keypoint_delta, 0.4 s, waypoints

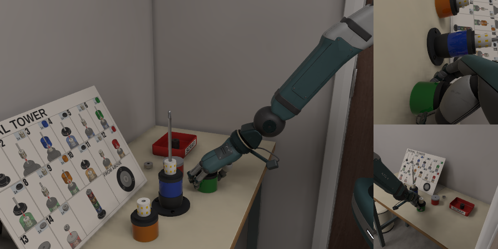R 56 480 893, -23 84 50, -91 0 -42, 53, tips 15 12 125, 24 80 126, 6 80 125. Camera 506, 0 34 94, 100 0 0

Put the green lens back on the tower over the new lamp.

R500493500485500493514500507t501516498i499490499m500491498
